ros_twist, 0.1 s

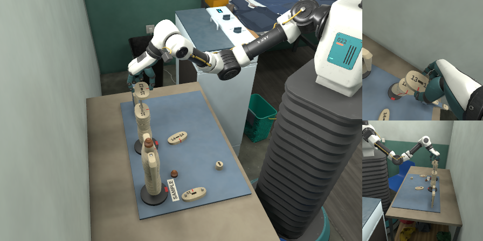R 549 -488 330, 0 0 -100, 84 -54 0, 32, tips 15 14 124, 15 79 125, 6 45 63, -10 43 56, -22 42 51. Base. Camera 1062 234 979, -52 -52 -68, -71 70 0

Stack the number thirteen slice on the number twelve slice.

twist: {linear: {x: 0.005, y: -0.017, z: -0.039}, angular: {x: 0.01, y: -0.01, z: 0.05}}
gripper: {position: 0.017}
thumb: {thumb_x: 0.000, thumb_y: 0.000, thumb_z: 0.000}
index: {index_x: 0.000, index_y: 0.000, index_z: 0.000}
middle: {middle_x: 0.000, middle_y: 0.000, middle_z: 0.000}
ring: {ring_x: 0.000, ring_y: 0.000, ring_z: 0.000}
little: {little_x: 0.000, little_y: 0.000, little_z: 0.000}
cmd_vel: {linear: {x: 0.000, y: 0.000}, angular: {z: 0.00}}
